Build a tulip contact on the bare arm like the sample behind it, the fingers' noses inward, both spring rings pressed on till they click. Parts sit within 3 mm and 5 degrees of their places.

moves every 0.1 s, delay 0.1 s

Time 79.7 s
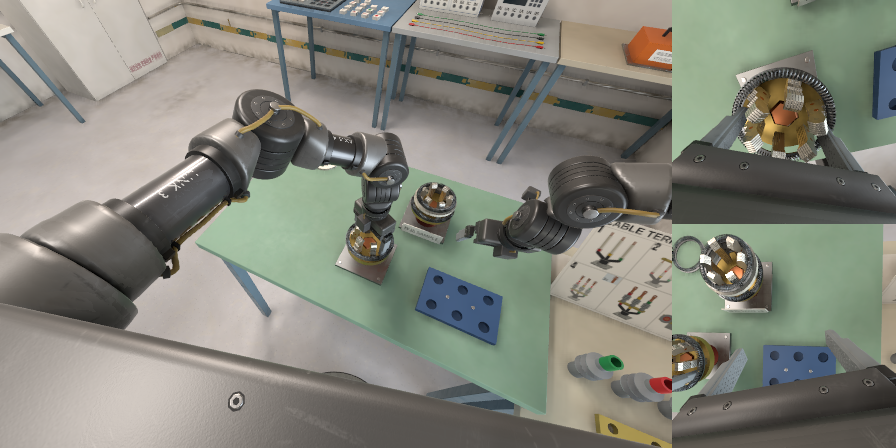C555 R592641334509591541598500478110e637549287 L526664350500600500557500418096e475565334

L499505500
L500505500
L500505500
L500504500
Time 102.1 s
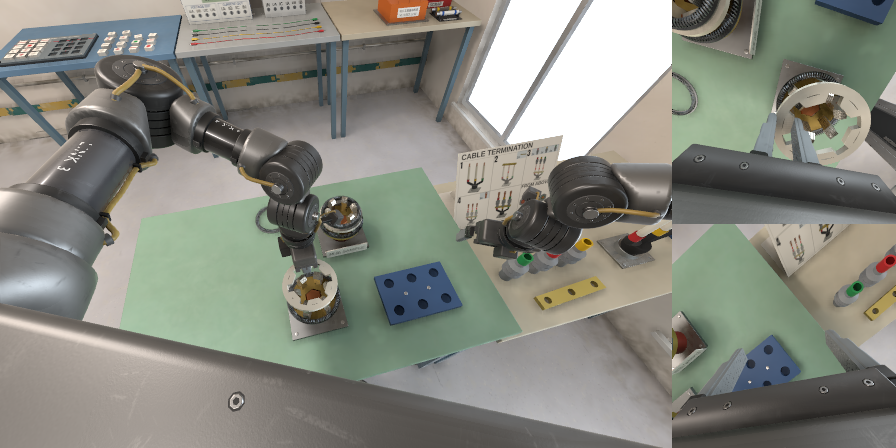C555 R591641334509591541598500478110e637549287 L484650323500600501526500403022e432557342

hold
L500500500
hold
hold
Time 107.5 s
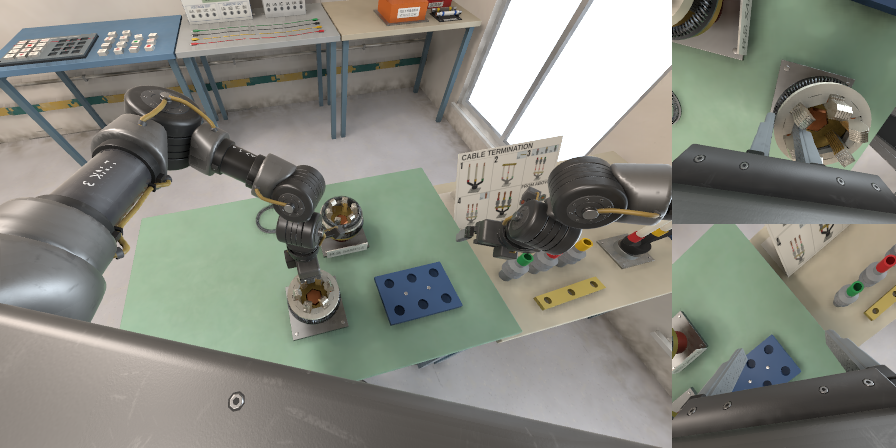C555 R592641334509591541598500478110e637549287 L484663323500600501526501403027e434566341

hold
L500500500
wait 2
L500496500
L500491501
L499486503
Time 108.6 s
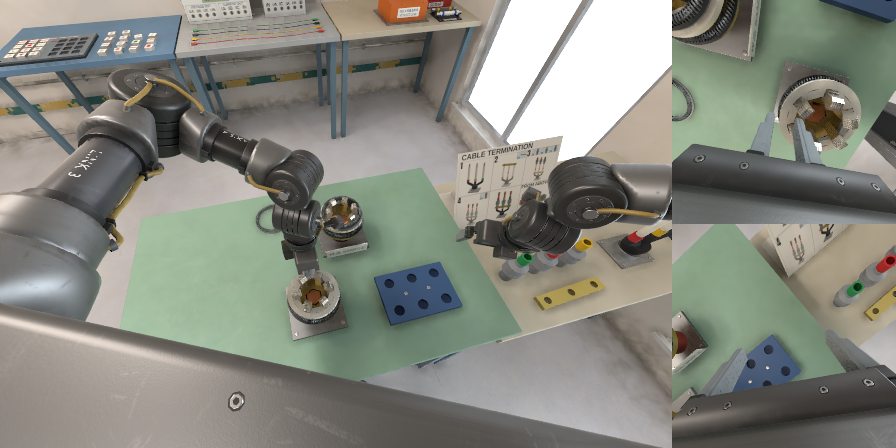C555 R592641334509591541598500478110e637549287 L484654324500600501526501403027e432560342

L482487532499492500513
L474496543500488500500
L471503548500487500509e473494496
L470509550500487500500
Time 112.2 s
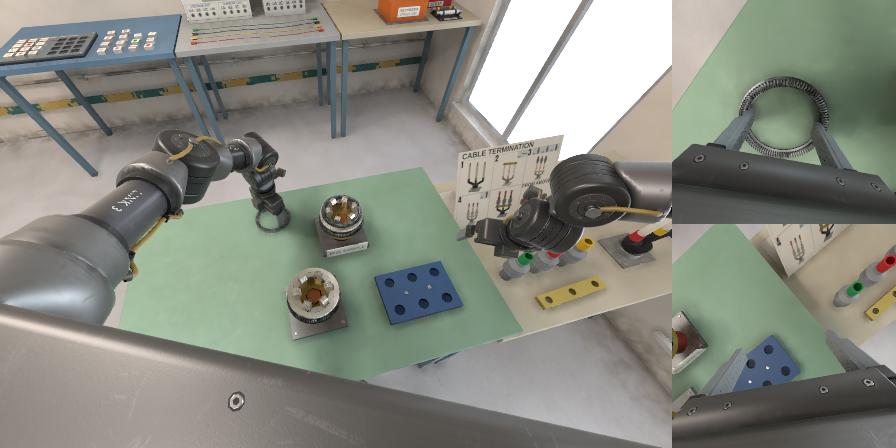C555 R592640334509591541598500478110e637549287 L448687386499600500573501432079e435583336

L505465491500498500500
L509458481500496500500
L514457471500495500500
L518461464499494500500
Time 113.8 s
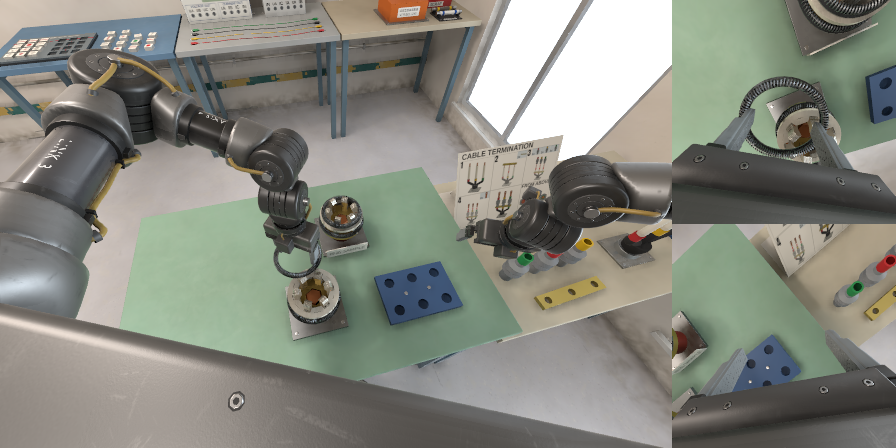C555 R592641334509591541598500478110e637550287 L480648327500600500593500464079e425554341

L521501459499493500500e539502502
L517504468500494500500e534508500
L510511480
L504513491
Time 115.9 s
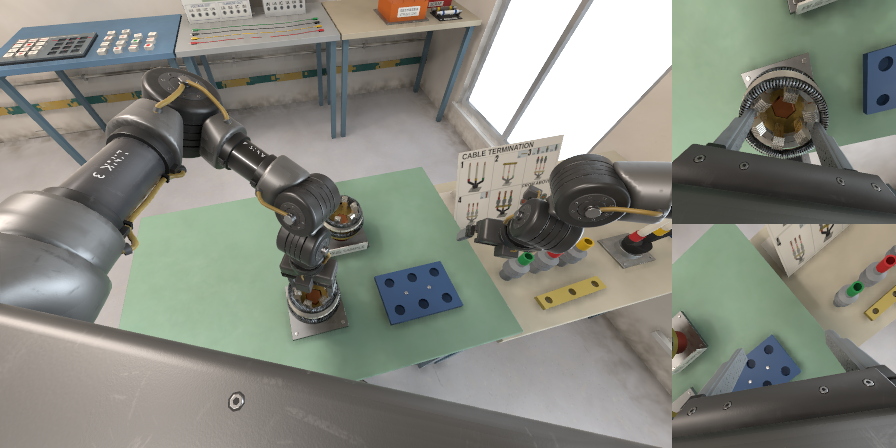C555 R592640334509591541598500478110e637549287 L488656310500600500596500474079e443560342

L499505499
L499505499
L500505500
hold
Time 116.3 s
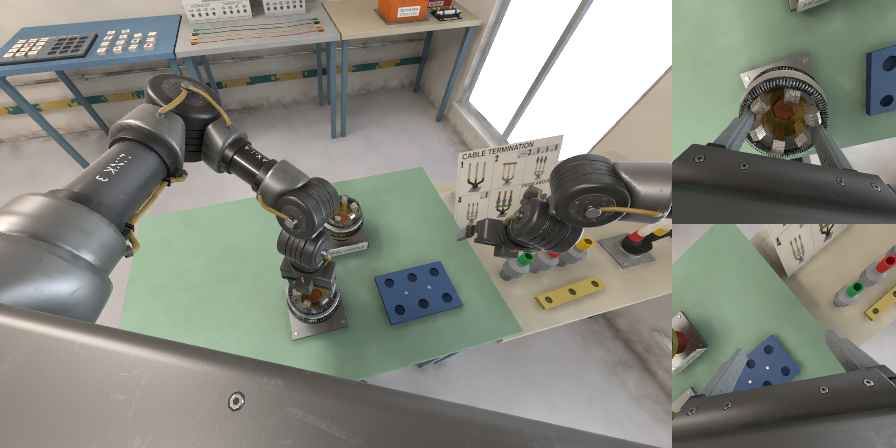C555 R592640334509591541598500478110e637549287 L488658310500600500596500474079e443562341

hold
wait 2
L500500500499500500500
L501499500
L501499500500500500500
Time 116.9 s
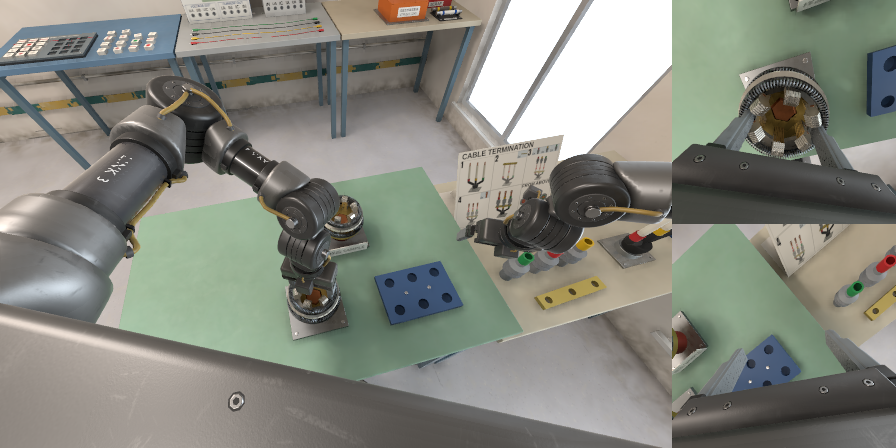C555 R592640334509591541598500478110e637549287 L488658310500600499596500474079e443563341

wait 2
L501500500
L501502500
L501504500
L501506500
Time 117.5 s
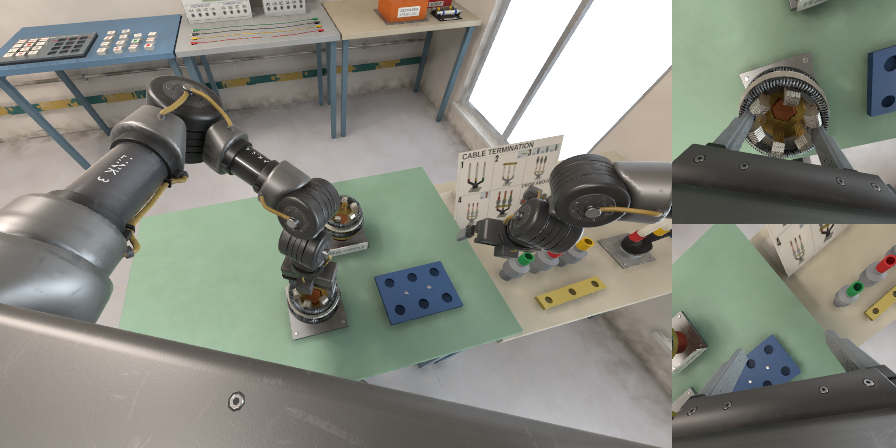C555 R592640334509591541598500478110e637549287 L488658310499600500596500474079e443563341

L501508500
L501510500
L501512500
L500514500
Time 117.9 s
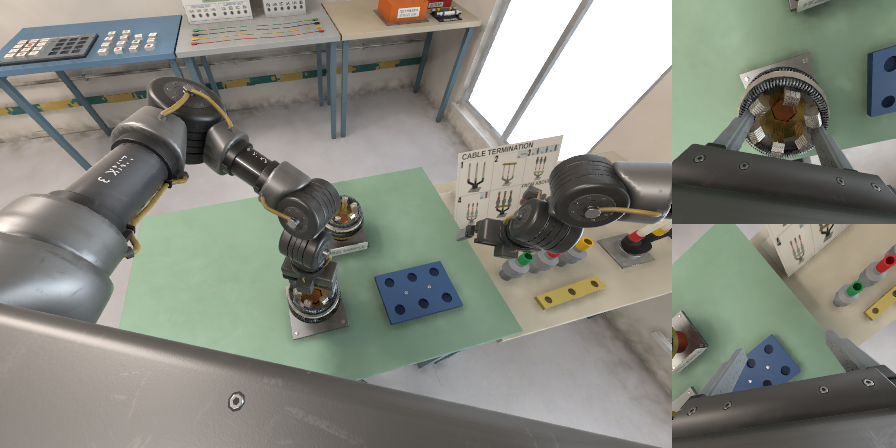C555 R592640334509591541598500478110e637549288 L488659311499600500596501474079e444563342

L500516500
L501500502500500500500
L501500501
hold
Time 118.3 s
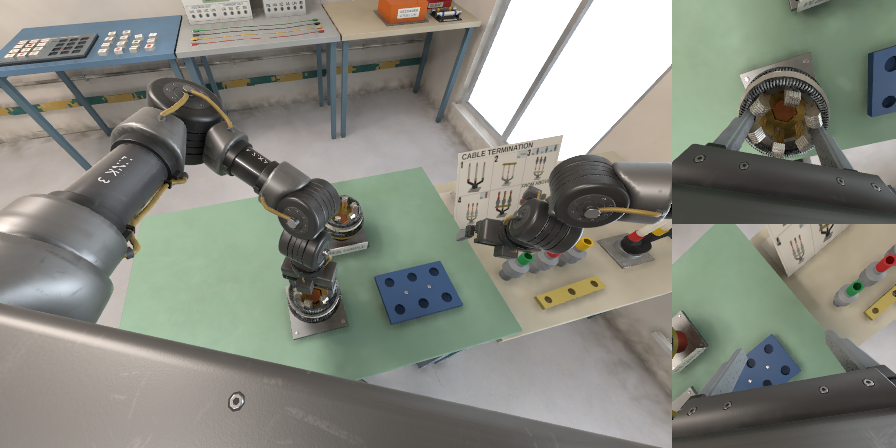C555 R592640334509591541598500478110e637549288 L488659311500600500596501473079e443564342

hold
hold
hold
L501500501499500500500
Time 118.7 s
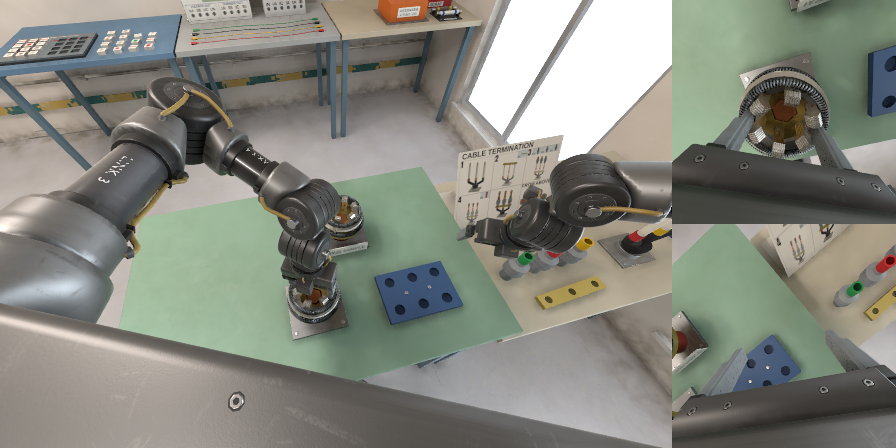C555 R592640334509591541598500478110e637549288 L488659311500600500596501473079e443564341

L502499500
L501500500500500500500
hold
hold
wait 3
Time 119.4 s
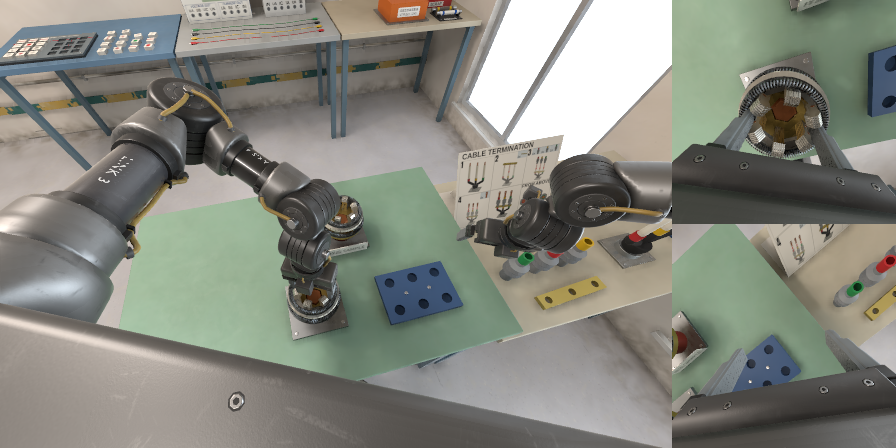C555 R592640334509591541598500478110e637549287 L488659310499600500596501473079e443564341

L501500500500500500492
hold
L501500500499500500492
hold
L500500500500500500500
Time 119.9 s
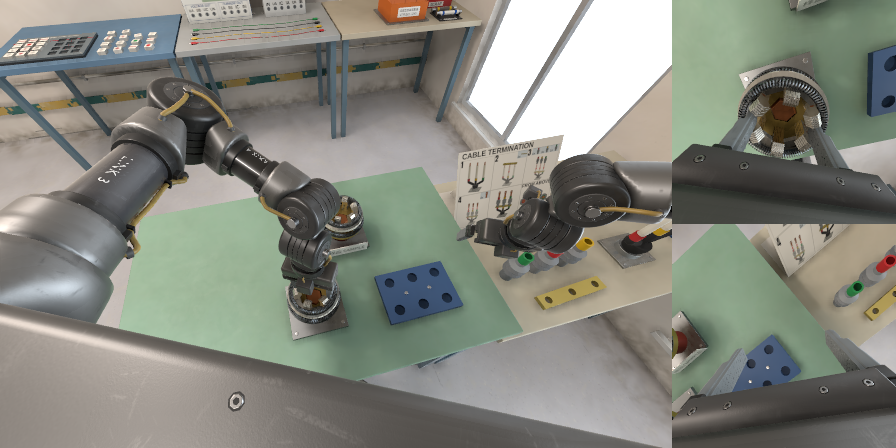C555 R592640334509591541598500478110e637549287 L488659311499600499596500474071e443564341

L500500500
hold
hold
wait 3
L499501500
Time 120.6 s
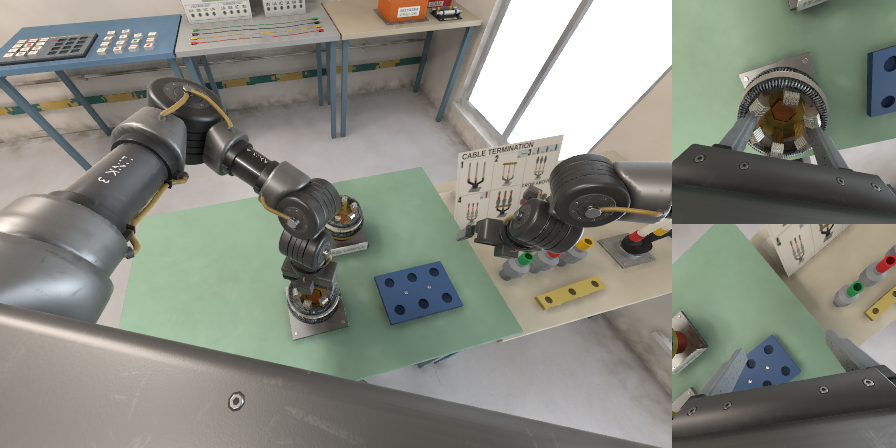C555 R592640334509591541598500478110e637549287 L488659310499600500596500474071e443564341

hold
hold
hold
L500489499
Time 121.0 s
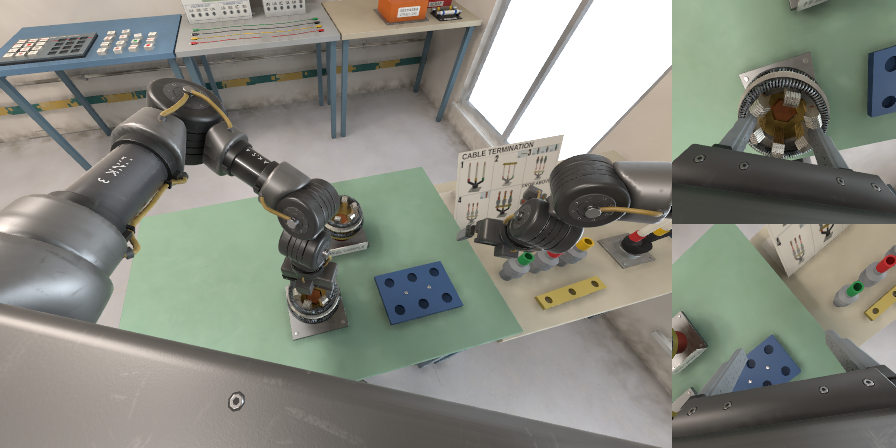C555 R592640334509591541598500478110e637549287 L488659311500600500596500474071e443564341

L499477501
L495467508502499499500e495464503
Re500500501 L488463516505499499514e489452503
L479466529508498498500e475457500
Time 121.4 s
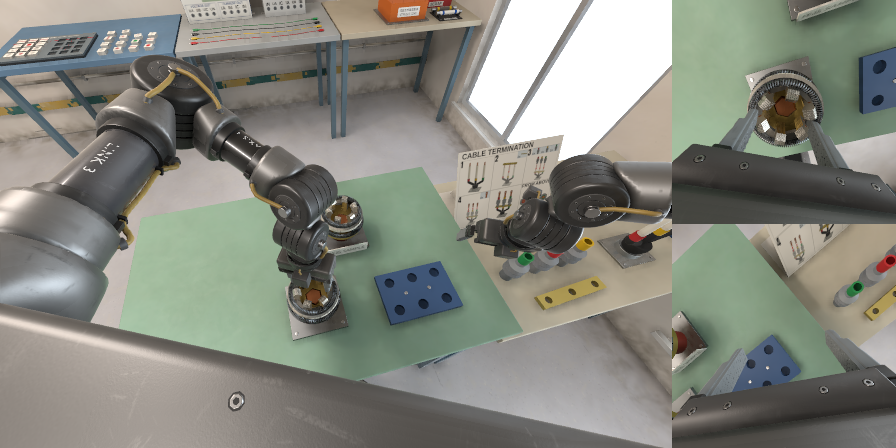C555 R592640334509591541598500478110e637549287 L486647314501600503597500474071e441551342

L471473539511497497526e458468498
L466480546513497496500
L464485548514497497519
L463491549514496497500
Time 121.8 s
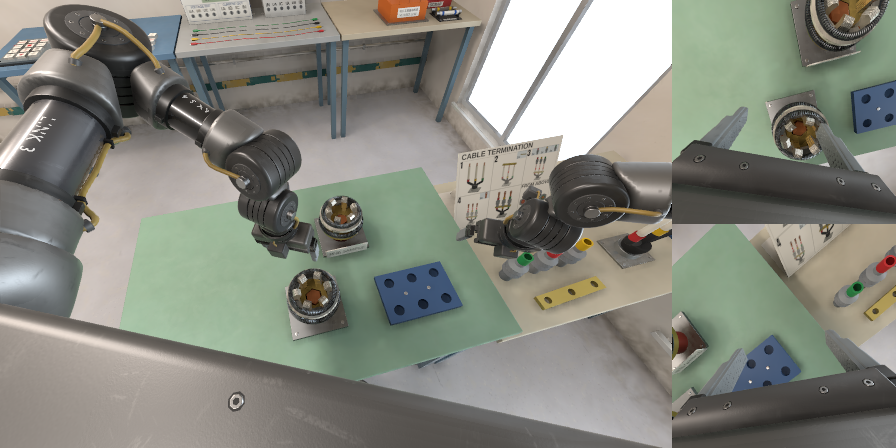C555 R592641334509591541598500478110e637549287 L475639328504598517597500478104e428542341

L465492549514496497500
L469498544513497497500
L473503537512497498500
L481509524508498499500
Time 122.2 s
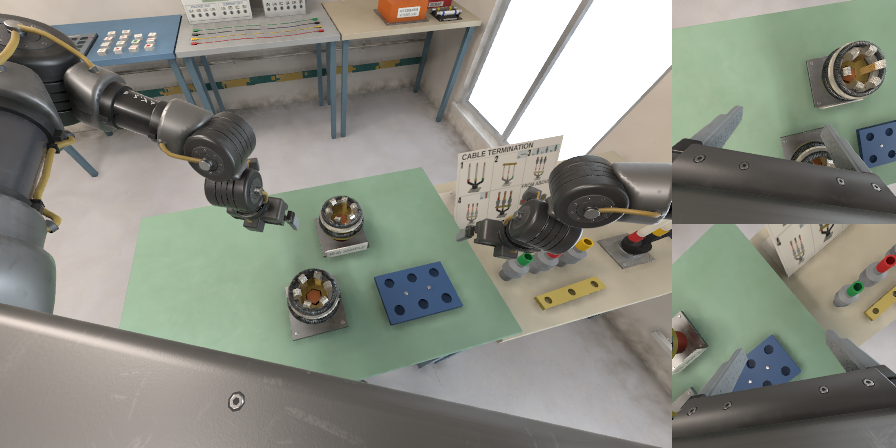C555 R592641334509591541598500478110e637549287 L460637349507593537599499483110e403544335

L491512513504499499500
L497509505
L500504501501500500500
hold
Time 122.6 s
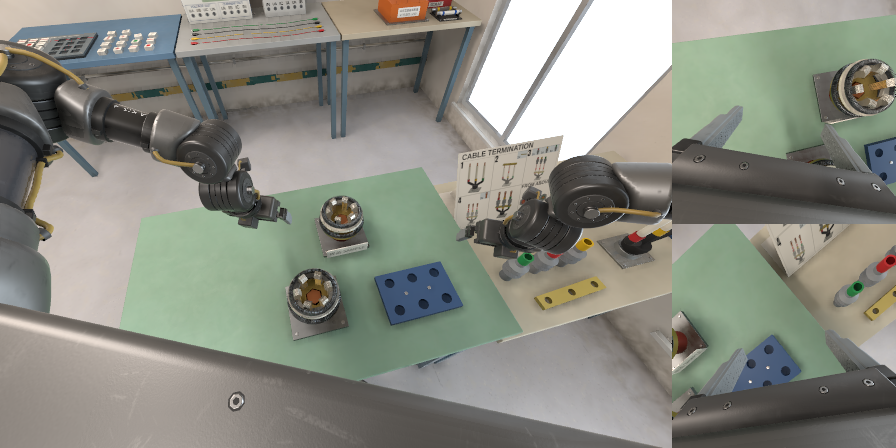C555 R592641334509591541598500478110e637549287 L458641352507591540599499484110e399548333

hold
hold
hold
hold
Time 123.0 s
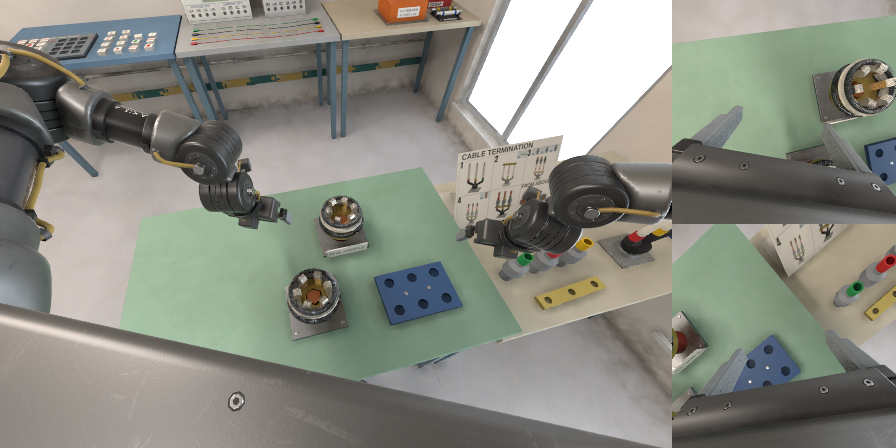C555 R592641334509591541598500478110e637549287 L458641352507591541599499484110e399548333

hold
hold
hold
hold
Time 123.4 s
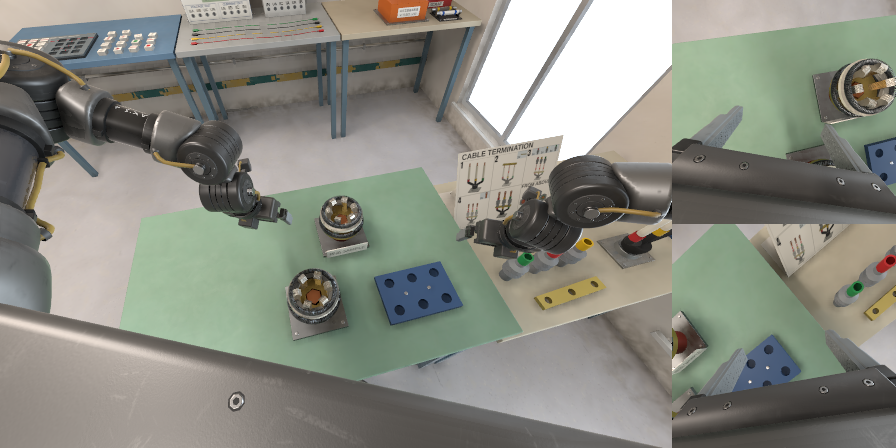C555 R592641334509591541598500478110e637549287 L458641352507591541599499484110e399548333

hold
hold
hold
hold
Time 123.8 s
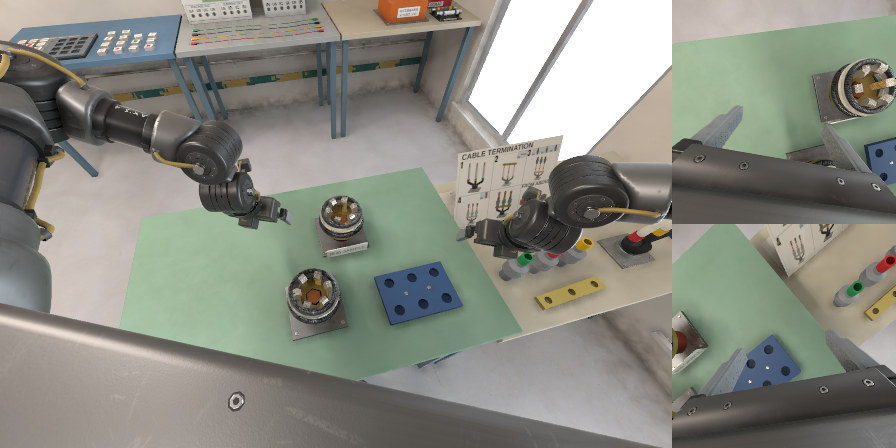C555 R592641334509591541598500478110e637549287 L458641352507591541599499484110e399548333

done
